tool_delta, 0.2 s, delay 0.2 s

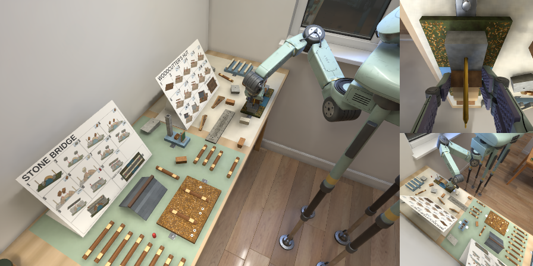R 299 831 1041, 26 82 51, -89 0 46, 48. Base. Camera 887, 0 72 69, 100 0 0

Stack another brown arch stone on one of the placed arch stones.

R500500501500500500517 B500500500
